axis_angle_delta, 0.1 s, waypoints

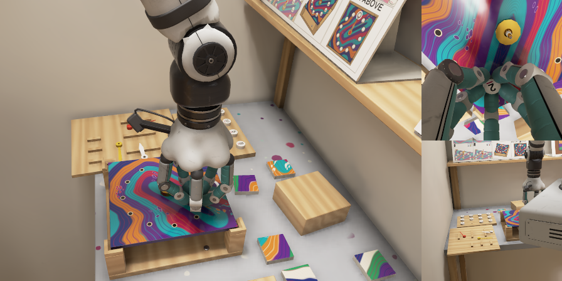R 334 -352 94, 1 0 -100, 62 -78 1, 17, tips 0 -18 145, 15 -6 147, 10 13 145, -10 13 146, -15 -5 146. Base. Camera -54 -497 510, 77 25 -59, 35 -94 5

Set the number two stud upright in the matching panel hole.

position: -1.8 -0.8 -0.5; rotation: -0.50 0.86 -0.06 0.4; gripper: 0.2; thumb: 0.0 0.1 0.0; index: -0.6 0.3 -0.3; middle: -0.2 -0.3 -0.2; ring: 0.3 -0.4 -0.3; little: 0.5 0.2 -0.3
base: 0.0 0.0 0.0
